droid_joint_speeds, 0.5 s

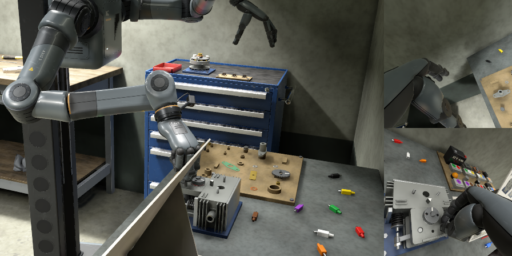R joints -16 46 5 118 13 -81 65, 443 -508 96, 1 0 -100, 60 -80 0, 0, tips 18 39 123, 24 54 124, 6 54 124, -14 43 56. L joints 80 39 -57 104 55 -95 74, 606 -12 363, 0 0 -100, -100 0 0, 96, tips 17 13 122, 29 -106 123, 6 -107 125, -18 -107 121. Torso joints 746. Base. Camera 523 -1417 522, -7 95 -32, 99 9 4

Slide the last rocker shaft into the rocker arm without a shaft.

[0.00, -0.01, -0.02, -0.02, -0.02, 0.03, 0.01, 1.00, -0.002, -0.002, 0.000, 0.000, 0.000, 0.000, 0.000, 0.002, 0.001, 0.000, 0.000, 0.000, 0.00, 0.00, 0.00, 0.00, 0.00, 0.00, 0.00, 0.00, 0.000, 0.000, 0.000, 0.000, 0.000, 0.000, 0.000, 0.000, 0.000, 0.000, 0.000, 0.000, 0.000, 0.000, 0.000, 0.000]
